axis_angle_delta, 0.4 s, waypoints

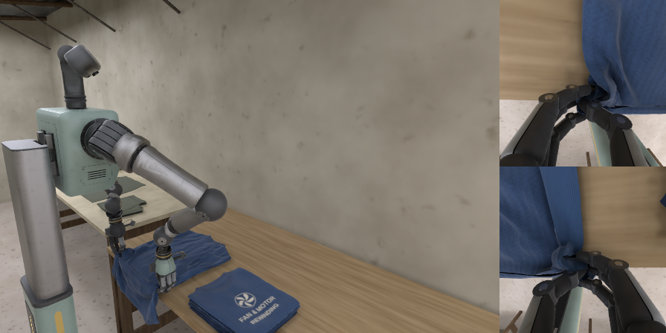R 237 -171 28, 0 11 -99, 1 -99 -11, 0, tips 0 -4 143, 23 0 144, 0 14 147, -23 0 143. L 238 232 28, 1 -11 -99, 2 -99 11, 0, tips 0 3 142, 23 3 143, 0 -14 148, -23 2 143. Base. Camera -305 -1176 804, 69 68 -24, 70 -71 1

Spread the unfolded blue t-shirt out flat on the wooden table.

right position: 0.3 -0.7 0.0; rotation: -0.89 0.46 -0.09 0.5; thumb: 0.0 0.5 -0.2; index: 0.0 0.2 0.1; middle: 0.0 -1.1 -0.3; ring: 0.0 0.3 0.2
left position: 0.3 0.7 0.0; thumb: 0.0 -0.4 -0.2; index: 0.0 -0.4 0.1; middle: 0.0 1.3 -0.4; ring: 0.0 -0.3 0.1
base: 0.1 0.0 0.0
